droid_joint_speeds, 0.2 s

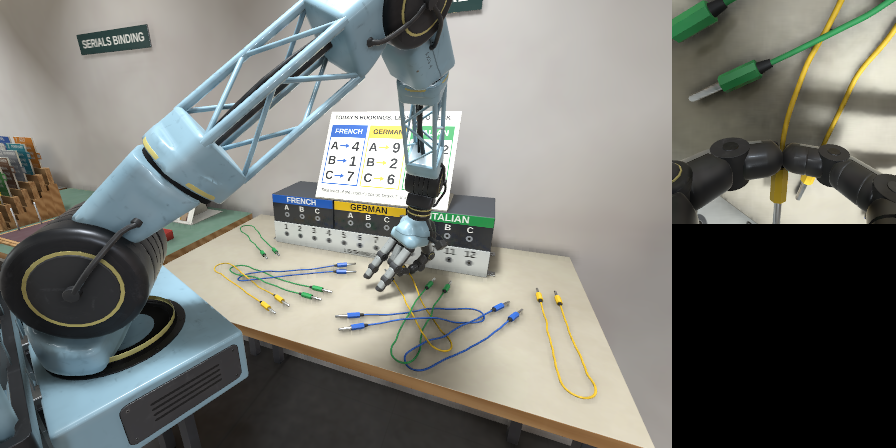R joints 30 48 34 102 -28 39 -144, 731 -29 31, 1 12 -99, -95 32 3, 0, tips 0 -13 158, 30 113 166, 0 8 160, -30 113 166. Torso joints 477. Base. Camera 5 -466 501, 66 66 -36, 70 -72 -2

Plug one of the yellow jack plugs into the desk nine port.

[-0.01, -0.20, -0.03, -0.05, 0.27, 0.33, 0.37, 1.00, 0.000, 0.005, 0.000, 0.000, -0.013, 0.005, 0.000, -0.010, -0.005, 0.000, -0.013, 0.005, -0.001, 0.000, 0.000, 0.00]
